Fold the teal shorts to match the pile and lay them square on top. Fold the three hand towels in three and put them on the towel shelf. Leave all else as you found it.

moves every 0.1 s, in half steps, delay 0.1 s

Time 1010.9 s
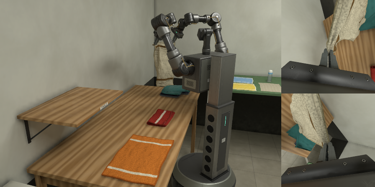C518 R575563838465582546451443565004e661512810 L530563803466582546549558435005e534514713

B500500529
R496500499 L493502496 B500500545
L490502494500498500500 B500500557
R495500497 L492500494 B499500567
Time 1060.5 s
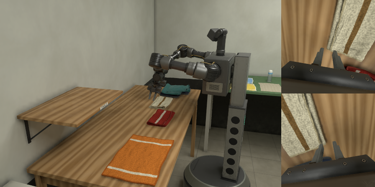C518 R535673797476597509410474535030e597581823 L519673742476597509590526465033e526578682

R508488506499526496503 L516488513505488495500e507488511
R512496507499534494500e493494487 L520496515505484495500e505496511
R512498507497536495504 L521498517505484495500e503502514
R510498506499536494500 L521498519505482495500e503502514
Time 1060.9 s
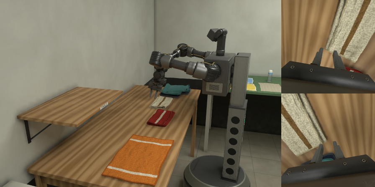C518 R537671799482598513421478557034e596580821 L523671745478597510594524477033e527577684

R512498505499536494500 L521498517506482492503
R510496506499536494500 L521496517507484494500
R512496507497536495503e495492489 L521496517505484495504
R512498505497536495500e494484483 L521498519505484495500
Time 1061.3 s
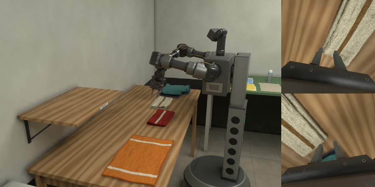C518 R539671800490598515437482575037e594580819 L527670749481597512597520490037e528578687

R512498505499536494500e493484481 L521498517505482495500
R510496506499536494500e495494487 L521496517505482495500
R510496506499536494503e496502493 L520496515507482494503
R512498505497536495500e496496491 L521496517507484494500
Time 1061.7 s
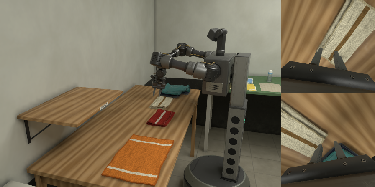C518 R541670801497599515455485588040e593578816 L531670752483598513599517501040e528578689

R512498505497534495500e498490490 L521498517505484495500
R512496505499534494500e498492490 L521498517504484493500
R512496505499536494503e496502493 L521498517504484493503
R509498504499536494500e499498494 L521496517505484495500
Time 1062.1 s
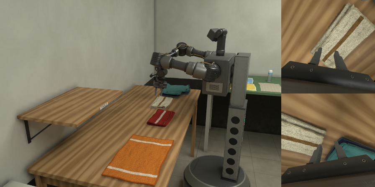C518 R543669802505599513481488597043e593577815 L536669756486598515598512514043e529579691

R509498504497536495500e498494492 L521496517505482495500
R511496503499536494500 L521496517507482494500
R512496505499534494500 L523498519507484494500
R516496506499534496500e504498507 L532498529505484495500
